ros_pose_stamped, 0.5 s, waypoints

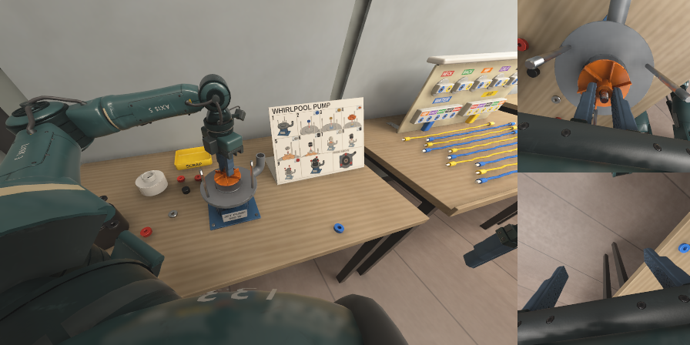R 383 -279 206, 0 0 -100, 0 100 0, 110. L 394 306 184, 0 1 -100, -26 -96 0, 23. Base. Head 29 41. Camera 103 40 506, 66 36 -66, 48 -88 0
right_pose: {position: {x: 0.3828, y: -0.2788, z: 0.2055}, orientation: {x: 0.000, y: 1.000, z: 0.000, w: 0.000}}
right_gripper: {position: 0.1100}
left_pose: {position: {x: 0.3942, y: 0.3056, z: 0.1839}, orientation: {x: -0.991, y: 0.134, z: 0.003, w: 0.002}}
left_gripper: {position: 0.0229}
base: {forward: 0.0000, left: 0.0000, turn_left: 0.000}
head: {pan: 0.498, tilt: 0.720}

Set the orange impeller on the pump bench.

right_pose: {position: {x: 0.3827, y: -0.2789, z: 0.2055}, orientation: {x: 0.000, y: 1.000, z: 0.000, w: 0.000}}
left_pose: {position: {x: 0.3812, y: 0.3127, z: 0.2733}, orientation: {x: -0.991, y: 0.133, z: 0.001, w: 0.002}}
left_gripper: {position: 0.0170}
base: {forward: -0.0001, left: 0.0000, turn_left: 0.000}
